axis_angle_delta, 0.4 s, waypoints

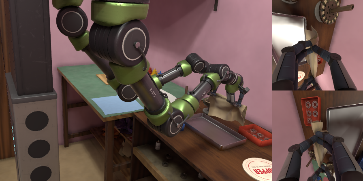R 783 -73 987, 46 1 -89, -89 0 -46, 0, tips 0 -7 144, 12 3 146, -12 4 146. L 793 87 987, 46 0 -89, 89 1 46, 0, tips 0 -7 141, 12 -20 145, -12 -17 146. Base. Camera -206 -837 1445, 46 82 -35, 88 -47 6

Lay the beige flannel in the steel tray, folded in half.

right position: 1.4 0.0 -1.0; rotation: -0.32 -0.95 0.02 0.7; thumb: 0.0 1.8 -0.9; index: 0.0 -1.4 -0.7; middle: 0.0 -1.5 -0.7
left position: 1.4 0.0 -1.0; rotation: 0.28 -0.96 -0.03 0.4; gripper: 0.0; thumb: 0.0 -1.1 -0.7; index: 0.0 0.9 -0.3; middle: 0.0 1.4 -0.5
base: 0.0 0.0 0.0
